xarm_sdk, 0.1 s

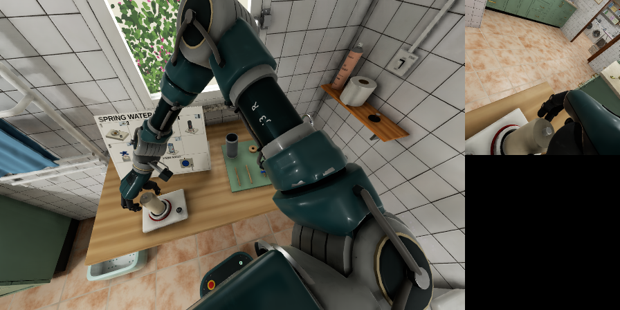R 439 110 139, 0 1 -100, -23 97 1, 56, tips 15 11 125, 24 82 125, 6 82 125, -10 41 66, -21 39 60. Base. Head -31 53. Camera 117 -40 658, 51 -31 -80, -51 -86 0
arm.set_servo_cartesian([438.6, 110.0, 138.9, 179.3, 0.0, -166.6])
arm.set_gripper_position(498)
arm.move_thumb(14.9, 11.0, 124.5)
arm.move_index(23.8, 82.1, 125.2)
arm.move_middle(6.1, 82.5, 125.5)
arm.move_ring(-9.9, 40.7, 65.7)
arm.move_little(-20.9, 39.3, 59.5)
base.move(0.0, 0.0, 0.0)
head.move(-31.0, 53.0)

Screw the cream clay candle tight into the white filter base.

arm.set_servo_cartesian([437.9, 110.2, 138.7, 179.6, 0.4, -138.6])
arm.set_gripper_position(500)
arm.move_thumb(14.7, 10.4, 124.5)
arm.move_index(23.9, 82.2, 125.2)
arm.move_middle(6.1, 82.6, 125.5)
arm.move_ring(-9.9, 40.8, 65.6)
arm.move_little(-21.4, 39.3, 59.0)
base.move(0.1, -0.1, 0.0)
